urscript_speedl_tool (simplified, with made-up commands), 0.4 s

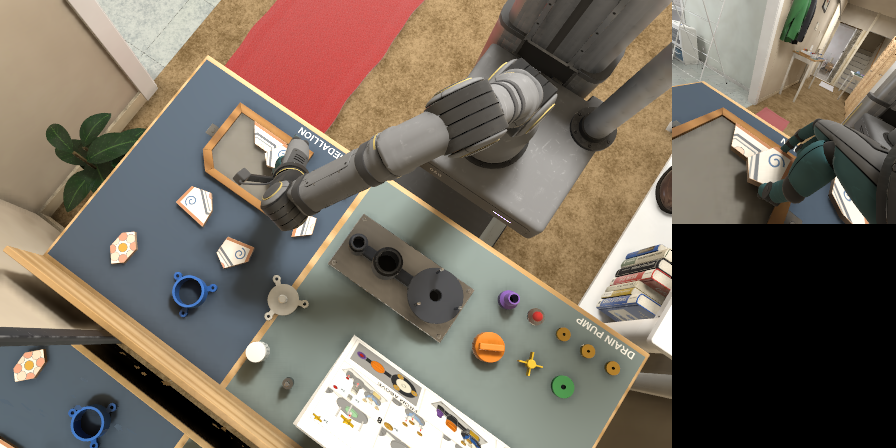R -100 1037 340, -34 92 20, 51 0 86, 31, tips 13 8 104, 13 66 105, 5 38 53. Base. Camera 1075, 0 98 20, 100 0 0

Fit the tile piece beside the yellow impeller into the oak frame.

speedl(in_tool([-0.007, 0.003, 0.012, 0.00, 0.00, 0.00]), a=5)
rq_move(204)
set_thumb([0.000, 0.000, 0.000])
set_index([0.000, 0.000, 0.000])
set_middle([0.000, 0.000, 0.000])
set_base([0.000, 0.000, 0.000])
